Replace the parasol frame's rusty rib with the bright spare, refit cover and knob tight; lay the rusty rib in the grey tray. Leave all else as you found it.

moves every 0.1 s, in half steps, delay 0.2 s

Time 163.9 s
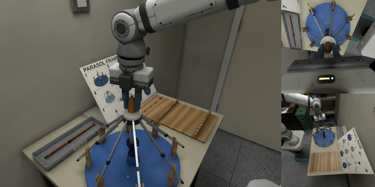C530 R493576357500600500584500446025e571491314

R499498499501614501500
R499498499501614501500
R499498499501608501500
R499498499501574501500
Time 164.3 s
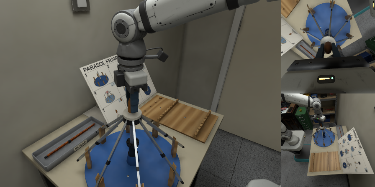C530 R493576357500600499518499402025e571491314

R499498499503534500510
R499498499503510500500
hold
hold
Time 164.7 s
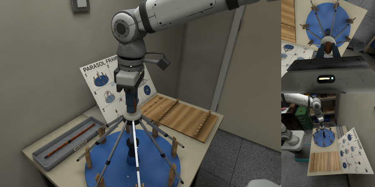C530 R493576357500600500473500404025e571491314

R501500501500492500500
R501500501500454500500
R500500500500412500500
R500500500500390500500
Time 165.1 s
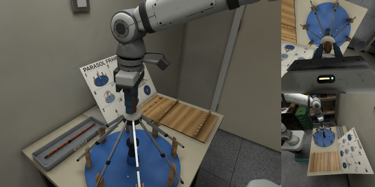C530 R493575357500600500478500402035e571490314

R500500500499386499500
R500498500500386497500
R500498500500386500500
R500500500500386500500
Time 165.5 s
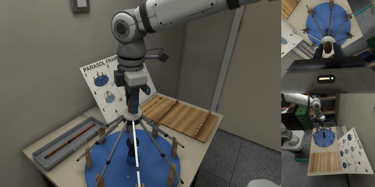C530 R493575357500600500553500415035e571491314

R501500501500388500500
R500500500500386500500
R501500499499386499500
R500500500500386497500
